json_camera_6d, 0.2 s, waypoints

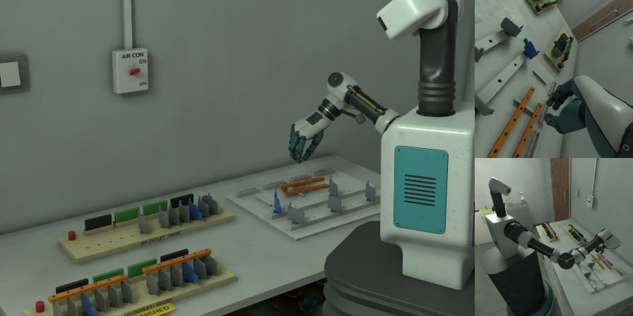R 188 -3 2024, -22 83 51, -81 13 -57, 12, tips 15 33 124, 23 61 126, 6 61 125, -10 40 66, -21 38 59. Base. Camera 822, 2 -94 -35
{"arm": {"position": [0.188, -0.003, 2.024], "rotation": [0.537, 0.538, -0.650, -0.814, 0.127, -0.567], "gripper": 0.012, "thumb": [0.015, 0.033, 0.124], "index": [0.023, 0.061, 0.126], "middle": [0.006, 0.061, 0.125], "ring": [-0.010, 0.040, 0.066], "little": [-0.021, 0.038, 0.059]}, "base": [0.000, 0.000, 0.000]}

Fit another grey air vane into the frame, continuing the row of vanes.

{"arm": {"position": [0.217, 0.001, 2.043], "rotation": [0.538, 0.538, -0.649, -0.814, 0.132, -0.566], "gripper": 0.012, "thumb": [0.015, 0.033, 0.124], "index": [0.023, 0.060, 0.126], "middle": [0.006, 0.061, 0.125], "ring": [-0.010, 0.040, 0.065], "little": [-0.021, 0.038, 0.059]}, "base": [0.000, 0.000, 0.001]}
